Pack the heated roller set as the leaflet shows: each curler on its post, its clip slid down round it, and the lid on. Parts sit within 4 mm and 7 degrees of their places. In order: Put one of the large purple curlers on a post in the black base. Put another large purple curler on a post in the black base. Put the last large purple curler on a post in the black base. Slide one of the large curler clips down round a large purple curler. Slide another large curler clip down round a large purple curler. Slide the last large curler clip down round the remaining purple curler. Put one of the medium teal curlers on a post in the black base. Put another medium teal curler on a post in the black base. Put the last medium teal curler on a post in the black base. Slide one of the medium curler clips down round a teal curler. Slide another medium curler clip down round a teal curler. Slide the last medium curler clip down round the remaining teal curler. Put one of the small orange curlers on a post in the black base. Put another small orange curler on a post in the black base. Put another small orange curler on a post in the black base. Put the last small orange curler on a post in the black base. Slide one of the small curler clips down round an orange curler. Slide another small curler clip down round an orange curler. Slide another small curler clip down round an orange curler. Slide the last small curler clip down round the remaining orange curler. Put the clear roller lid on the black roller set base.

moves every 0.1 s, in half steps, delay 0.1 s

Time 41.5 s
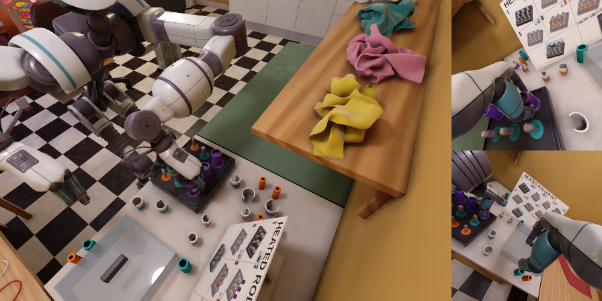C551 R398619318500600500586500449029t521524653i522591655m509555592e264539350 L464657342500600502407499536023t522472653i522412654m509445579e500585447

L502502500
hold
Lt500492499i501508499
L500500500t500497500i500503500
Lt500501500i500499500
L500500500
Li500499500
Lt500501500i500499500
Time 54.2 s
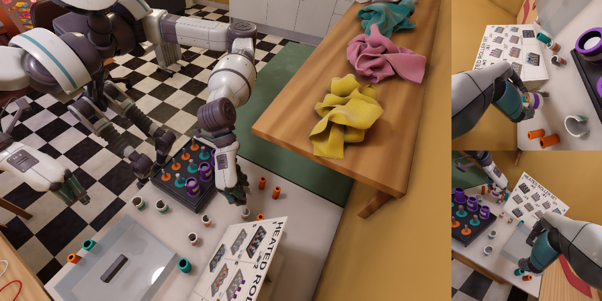C551 R398619318500600500586500449029t521524653i522591655m509555592e264540351 L505651331549586487526500597023t521473653i523413655m509445579e512601473

L458502513502566502500
L458504511500564504500
L464512509500554504500
L472524507502544504500
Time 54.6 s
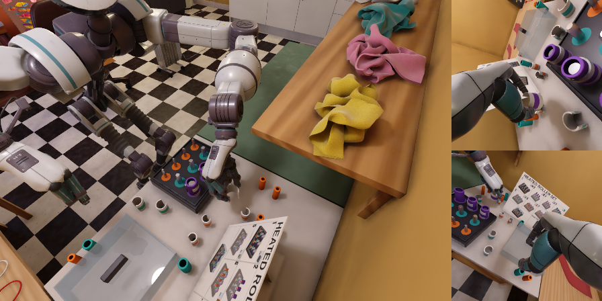C551 R398619318500600500586500449029t521524653i522591655m509555592e264539351 L496651333539586466567499574023t521473653i523413655m509444579e514603479

L482538504502530504500
L488548502502518502500e494534496
L496552502e496526498
L498544500e496522500
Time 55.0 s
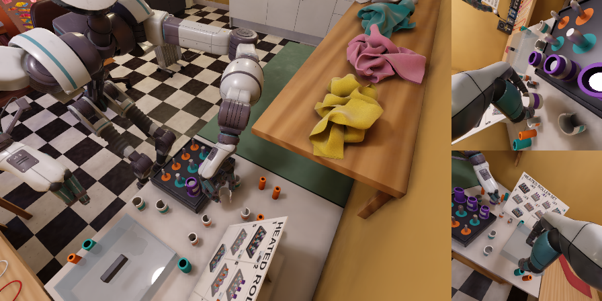C551 R398619318500600500586500449029t521524653i522591655m509555592e264539351 L491658334529586459582500557023t521473653i523413655m509444579e513610479

L500534500500500502500e498518500
L500518498
L500510500
L500504500
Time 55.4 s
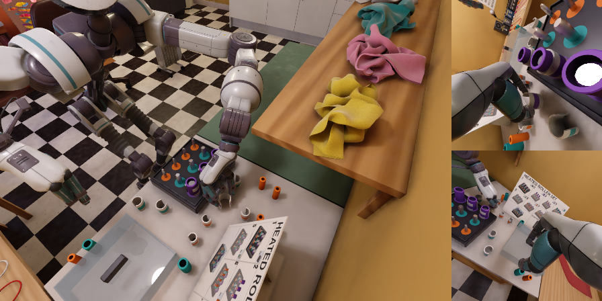C551 R398620318500600500586500449029t521524653i522591655m509555592e264539351 L491665334528587459583500556023t521473653i523413655m509444579e513614479

hold
hold
hold
L500506500
L500512500
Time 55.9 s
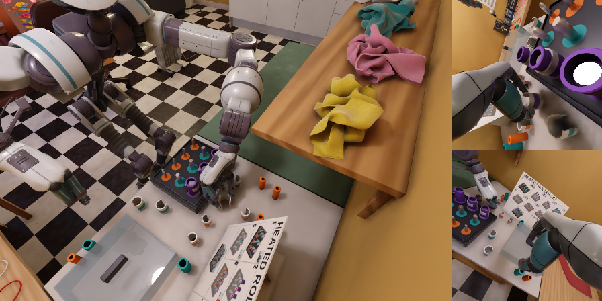C551 R398619318500600500586500449029t521524653i522591655m509555592e264539351 L491666334528587459583500556023t521473653i523413655m509444579e513614479

L500514500
L500512500
L500508500
hold
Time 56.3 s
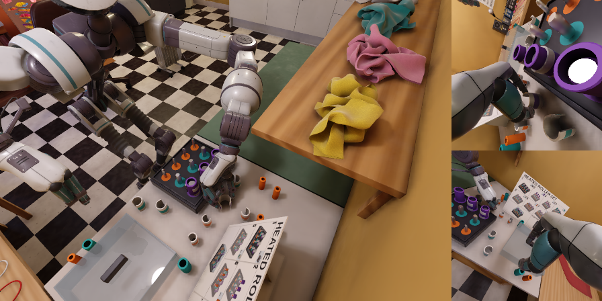C551 R398619318500600500586500449029t521524653i522591655m509555592e264539351 L491668334528587459583500556024t521473653i523413655m509444579e512616479

L500502500
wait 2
Rt500497500i500504500 Lt501494499i501505499
R502502500t500496500i500505500 L500500500t501500500i500501500
R512508502t500496500 Lt500501500i500499500
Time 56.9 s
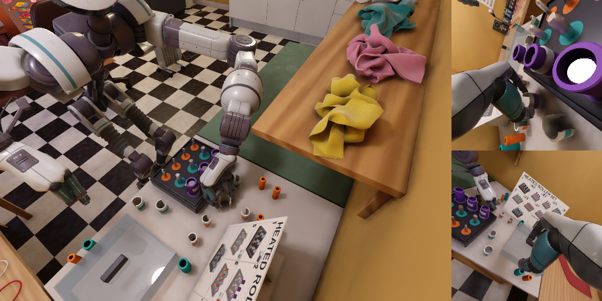C551 R398619318500600500586500449031t521523653i522593655m509555592e264539351 L491668334528587459583500556024t521473653i523413655m509444579e512616479

R526516504500496500500
R550530507500492500500 Lt500501500i500499500
R570542509500488500500 L500498500i500499500
R580544509500488500500 L502490500t500505500i499495500m500500501
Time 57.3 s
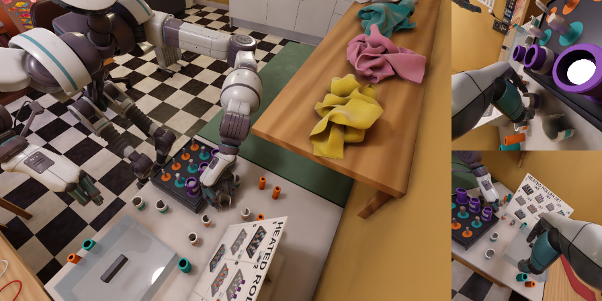C551 R405624319500600500588500453035t521520653i522596655m509555592e269542344 L491668334528587459583500556027t521475653i522411655m509444579e512616479

R582536511500488500500e558576407 L502480500t500505500i499493500m500501506
R578530513500488498500 L500472500i499495500m500502509
R562524511500488498500 L500470504500498500500t500501500m500502509
R546518507500492498500 L500472510500496500500m500500507
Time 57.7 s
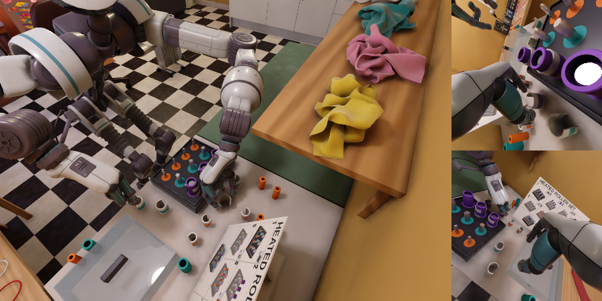C551 R421631322500600500592500461035t521520653i522596655m509555592e282557325 L491664334528587459583500556033t521480653i521405655m509446586e513614479

R538514507498494500500 L502470512500496500500m500499505
R536514507498494500500 L502470512500496500500e506476510
R536514505500494498500 L504472512502496502500
R536514505500494498500e538472489 L502474512502496502500m500500501
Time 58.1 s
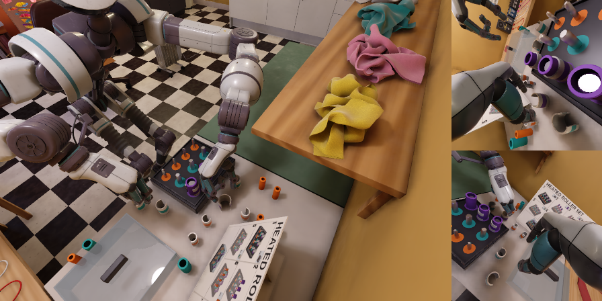C551 R429634323499600500594500465035t521520653i522596655m509555592e290569316 L491658336529587460581500559034t521480653i521405655m509446592e514610481

R538514507500494500500 L504472514502496500500
R546516509500492500500 L508476526502492500500
R554520509500492498500 L509484540502488502500
R560524509500490498500 L509490546502484504500
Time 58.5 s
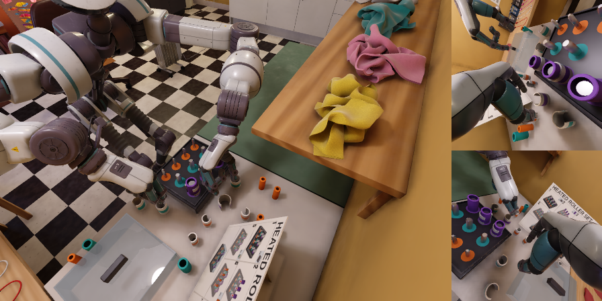C551 R438638324499600500595501470036t521520653i522596655m509555592e301559314 L492653341531588463578500563034t521479653i521405655m509446593e515606484

R562524511500490498500 L511488548504484504500e511476548
R574528511500488498500 L515490564504478504500
R590534514500486498500 L518496586506470506500
R606540518500482498500 L522500604506466506500
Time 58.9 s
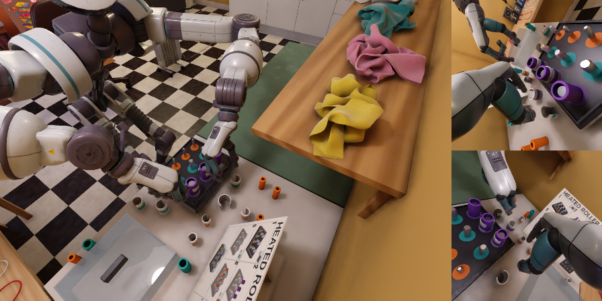C551 R453644326499600500598500478036t521520653i522596655m509555592e319548313 L495651354533589470568500574034t521479653i521405655m509446593e517602495

R616546520500480498500 L526500614506462508500e506482608
R618548518500482498500 L526498620506458510500e500482612
R610548516500484498500 L524496622506458510500e494488616
R594544514500484498500e608518502 L522492624506458510500e486490614
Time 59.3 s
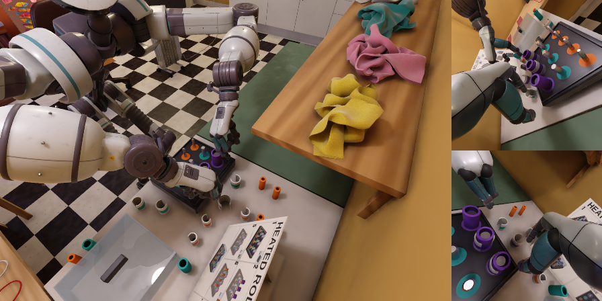C551 R477654331499600500600501491036t521520653i522596655m509555592e350542312 L500650379534592483544501590034t521479653i521405655m509446593e518599518

R568538509500488498500e568538491 L522486624506458510500e482490614
R544526503500494496500e532544485 L522478622504458510500e476486614
R520512498500498496500e506536486 L522470622504460512500e468484615
Re494522490 L522466624504460512500e462482615
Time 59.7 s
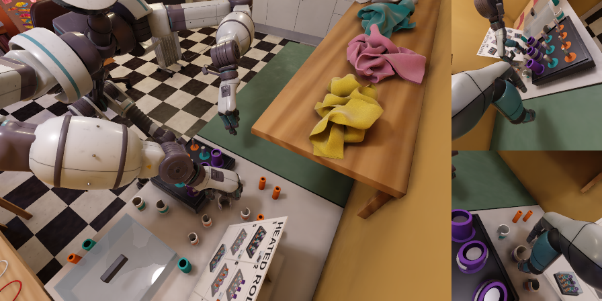C551 R490661333499600500600501498036t521520653i522596655m509555592e367548312 L504647406530595495514501599034t521479653i521405655m509446593e514597543

L522466626502458512500e454486615
L520466626502458510500e446484617
L520466626502458510500
L520466626500458512500
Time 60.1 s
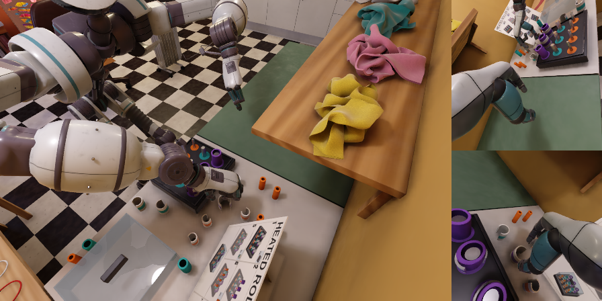C551 R490661333500600500600500498036t521520653i522596655m509555592e366551310 L507640433523597502484501599034t521479653i521405655m509446593e504594568

L520470628500458512500
L520466628500458510500
R500500500 L518464628498458510500
L516466628496458510500
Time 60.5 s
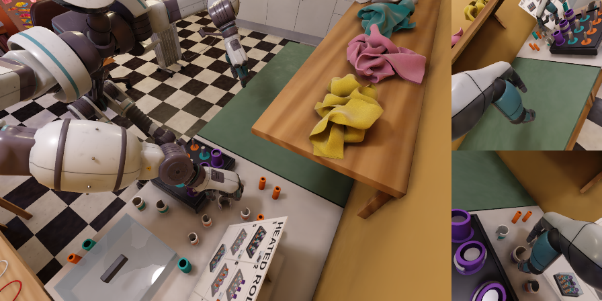C551 R490661333500600500600500498036t521520653i522596655m509555592e366551310 L510633461514599506455501589034t521479653i521405655m509446593e487593592

L516466630496458510500
L514466630496458510500e392508582
L514466630496458510500e393514572
L512466622494462508500e397518558
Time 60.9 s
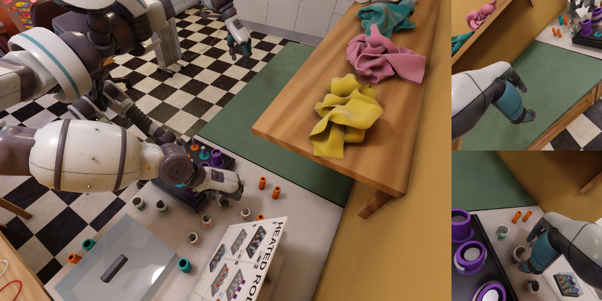C551 R490661333500600500600500498036t521520653i522596655m509555592e366551310 L512626488505600504430501571034t521479653i521405655m509446593e463593611

L510468608496466506500e409518548
L508476584496474506500e431510531
L507484554498482504500e460508517
L505490530500490502500e480504508
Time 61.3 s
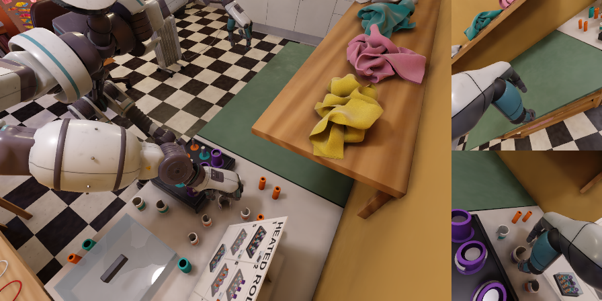C551 R490661333500600500600500498036t521520653i522596655m509555592e366551310 L514620509500600499415501553034t521479653i521405655m509446593e443596622

hold
hold
hold
L500500500
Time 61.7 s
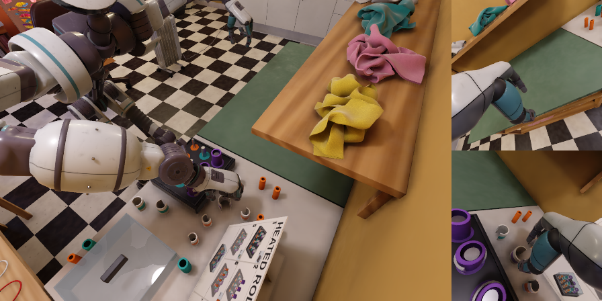C551 R490661333500600500600500498036t521520653i522596655m509555592e366551310 L514619511500600500414500551034t521479653i521405655m509446593e440597623

R500502500t500503500i500499500
R500512500500504500500t500506500i500496500
R500524500500510500500t500506500i500495500
R500532500t500505500
R500534500500504500500t500504500i500495500
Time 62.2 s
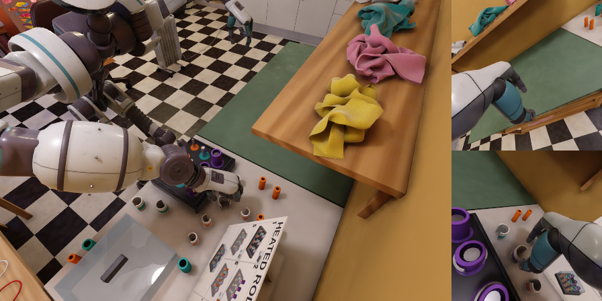C551 R490663333500600500600500495029t521525653i522593655m509555592e367552310 L514619511500600500414500551034t521479653i521405655m509446593e440597623

R500522500t500503500i500495500
Rt500503500
Ri500498500
Rt501507499i501494499m500500497
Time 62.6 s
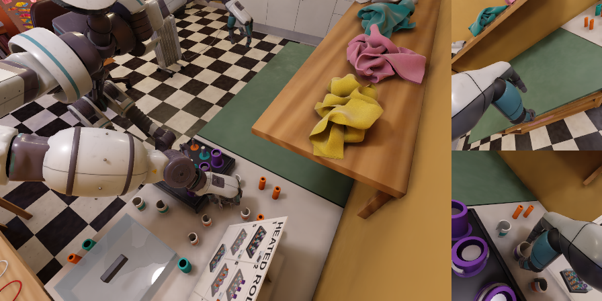C551 R490668333500600500600500493025t521527653i522589655m509555592e369554310 L514619511500600500414500551034t521479653i521405655m509446593e441597623

Rt501511498i502489498m500499496
R500498500
R498486508500504500500t501512498i502488498m500500496
R498468520500510500500i501488498m500500496
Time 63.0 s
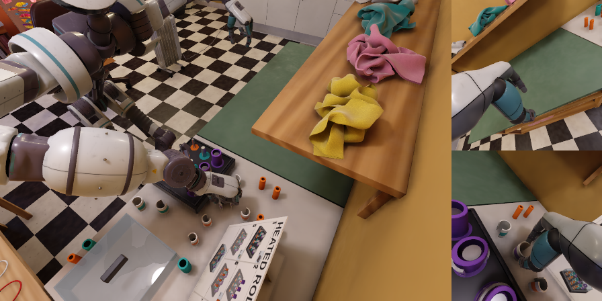C551 R490668333500600500600500493022t522529653i523588655m509554589e369554310 L514619511500600500414500551034t521479653i521405655m509446593e441597623

R493440542500522500500m500500496
R491416564500534500500m500500496
R488402586500546500500
R486402600500556502500m500500496e525446530
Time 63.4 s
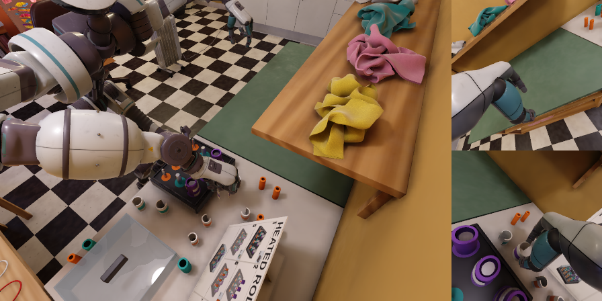C551 R488656341501600500598500478022t522529653i522588655m509554584e366549311 L514619511500600500414500551034t521479653i521405655m509446593e441597623

R484420606500560502500e546474523
R484444606500558502500m500501497e564506513
R486472588500550502500e574526509
R491492570500538502500e572534507
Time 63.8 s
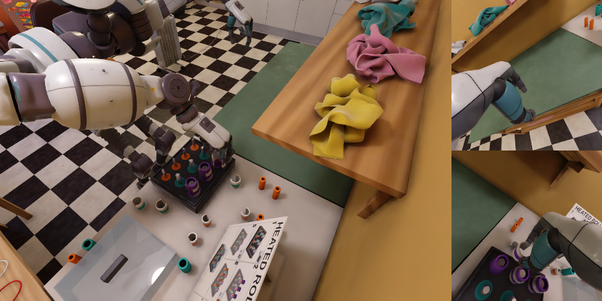C551 R485639362501600500580499440023t522529653i522588655m509555580e374544315 L514619512500600500414500551034t521479653i521405655m509446593e441597623

R495502546500524502500e554524507
R495506528500514502500e536508509
R496506512e518502506
R498506504
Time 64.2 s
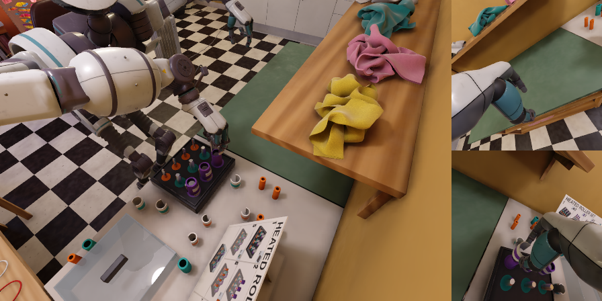C551 R483638372501600500567500425023t522529653i522588655m509555579e385549317 L514619511500600500414500551034t521479653i521405655m509446593e441597623

R500504498500500502500
hold
R500500500
hold
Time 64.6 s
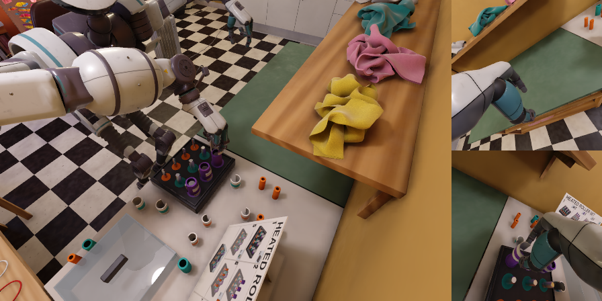C551 R483639373500600500566500425023t522529653i522588655m509555579e386549317 L514619511500600500414500551034t521479653i521405655m509446593e441597623

hold
hold
R498504500500502500500
R496508498
R496510498498502500500
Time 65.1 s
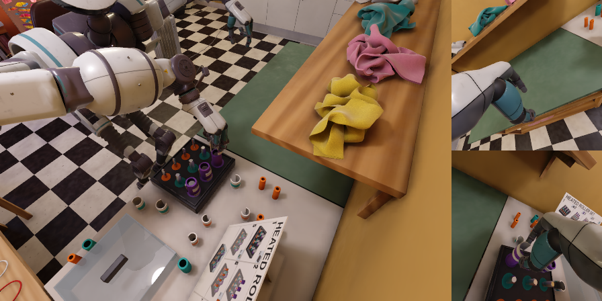C551 R483640373500600500565500424023t522529653i522588655m509555579e386549317 L514619511500600500414500551034t521479653i521405655m509446593e441597623

R496508498498504500500
R498508500
R500510500
R500512500e502520492
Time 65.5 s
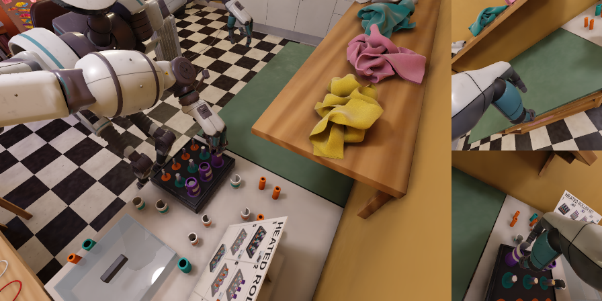C551 R482641372500600499564499423023t522529653i522588655m509555579e386549317 L514619511500600500414500551034t521479653i521405655m509446593e441597623

R500518500e502532486
R498528500e504546482
R500536498e510542488
R500542500
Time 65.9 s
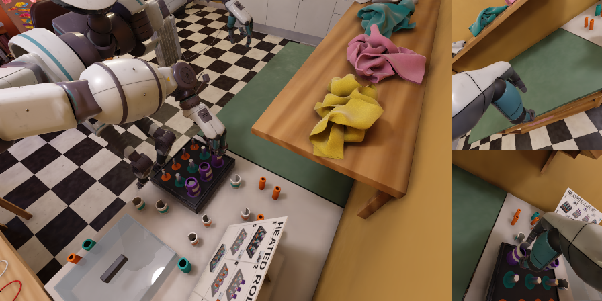C551 R482646372500600499564500423023t522529653i522588655m509555579e388555315 L514619511500600500414500551034t521479653i521405655m509446593e441597623

R500542500
R500538502
R500534500
R500526500
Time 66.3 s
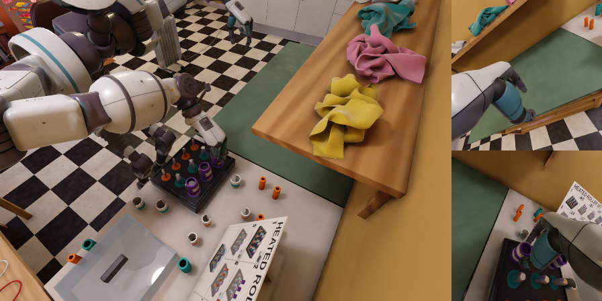C551 R482654372500600499564500423023t522529653i522588655m509555579e390561314 L514619511500600500414500551034t521479653i521405655m509446593e441597623

R500518500
R500508500
hold
hold
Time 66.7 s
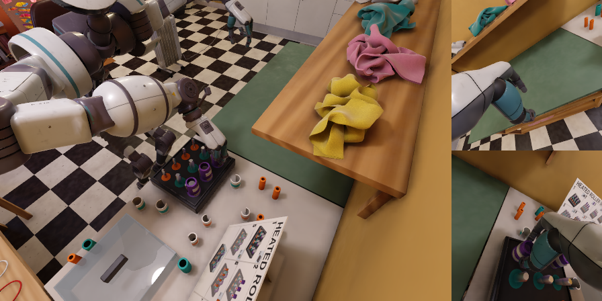C551 R482657372500600499564499423023t522529653i522588655m509555579e391562314 L514619511500600500414500551034t521479653i521405655m509446593e441597623

hold
Rt501506499i501494499
R500500500t500501500i500500501
Rt500499500i500501500
hold
Rt500499500i500500499
R500498500t500499500i500501500
R500482500t500495500i499505500m500500501
R500464496t500494500i499505500m500499506
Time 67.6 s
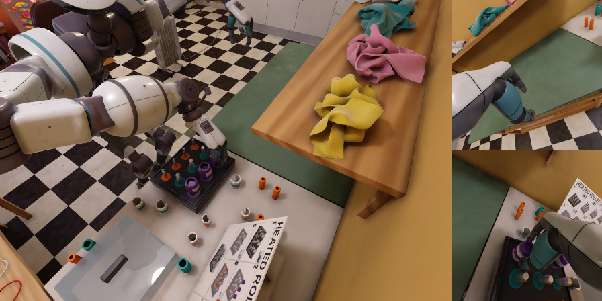C551 R482657372500600499564500423026t521526653i522591655m509555579e391562314 L514619511500600500414500551034t521479653i521405655m509446593e441597623

R494442482500504500500t500496500i499503500m500498509e468480493
R491432462500508500500m500499509e450478487
R483450434502512500500i500499500m500500507
R476476410500518500500m499501505
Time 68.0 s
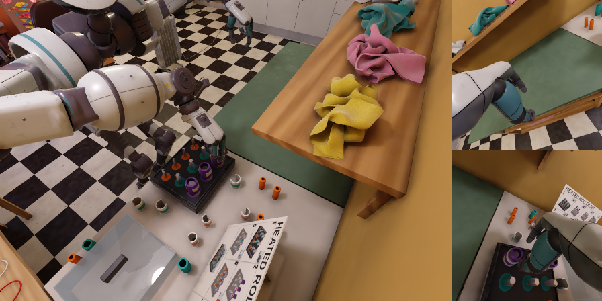C551 R481645367500600499561499421032t521522653i521595655m509554589e385558313 L514619512500600500414500551034t521479653i521405655m509446593e440597623

R470496387500524500500
R468498375500526500500e422520475
R468500369500526500500m500500501e422524477
R466500369498526500500e428524481
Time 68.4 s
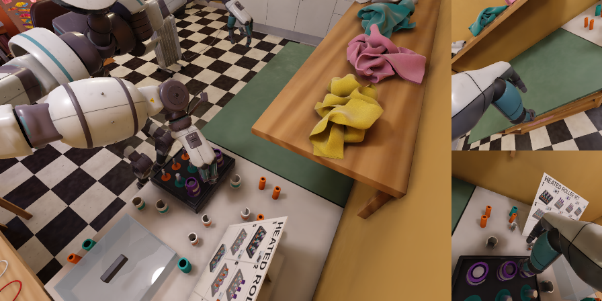C551 R475643343500600500547500412032t521522653i521594655m508554592e369559308 L514619511500600500414500551034t521479653i521405655m509446593e440597623

R466500371498526500500e434522485
R468502371498526500500e444520489
R466508369498528500500e450520491
R466518371498528500500e456524491
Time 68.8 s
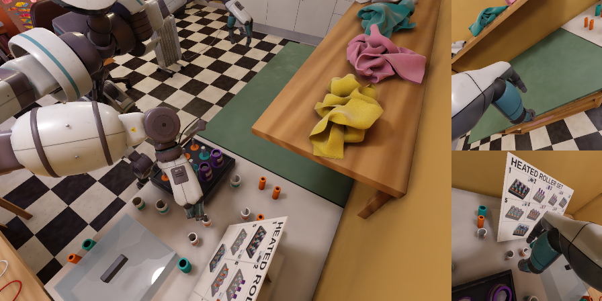C551 R468644315500600500529500404032t521522653i521594655m508554593e355564304 L514619511500600500414500551034t521479653i521405655m509446593e440597623

R470530379498526500500
R472542389498522500500
R478546416498516500500
R485542442498512500500
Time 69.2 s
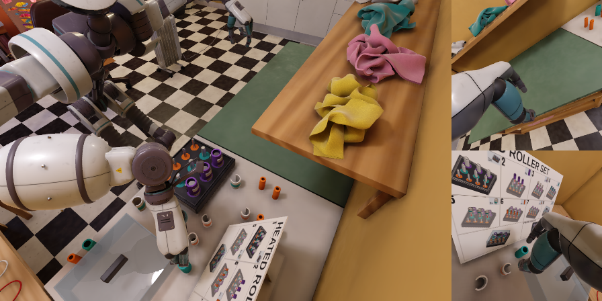C551 R462651290500600501512501401032t521522653i521594655m508554593e347569303 L514619511500600500414500551034t521479653i521405655m509446593e440597623

R493530470
R498518488498502500500
R500508498
hold
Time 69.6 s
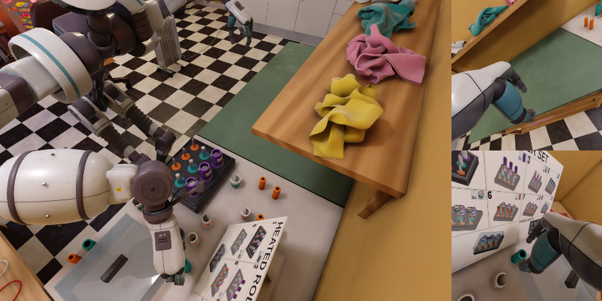C551 R460656284500600500508500400032t521522653i521594655m508554593e347572302 L514619511500600500414500551034t521479653i521405655m509446593e441597623

hold
R496516502t500502500i500498500
R492532502t500506500i500495500
R492540502i501495500e500522496
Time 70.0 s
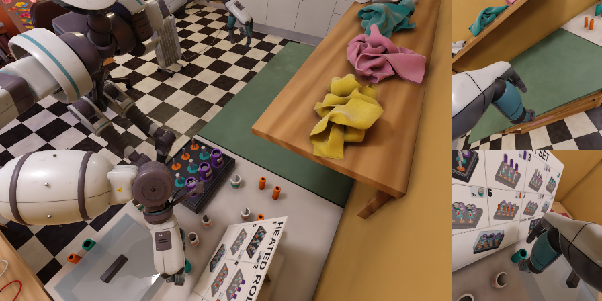C551 R460659285500600500508500400031t521522653i521593655m508554593e347572302 L514619511500600500414500551034t521479653i521405655m509446593e441597623

R498536500t500505500i501494500
R500524500t500504500i501494500
Rt500504500i500495500
Rt500505500i500495500
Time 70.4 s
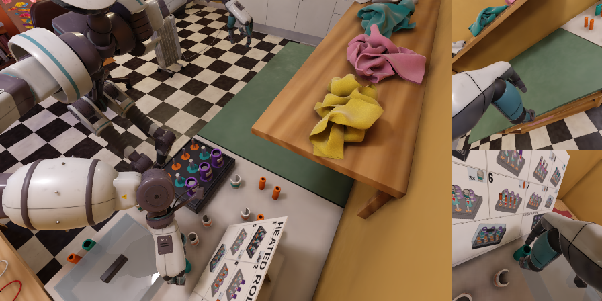C551 R459665284500600500508500400021t521529654i523586655m508554593e347575301 L514619511500600500414500551034t521479653i521405655m509446593e440597623

Rt500505500i500495500
Rt500505500i501495500
Rt500505500i501495500
Rt500501500i500498500
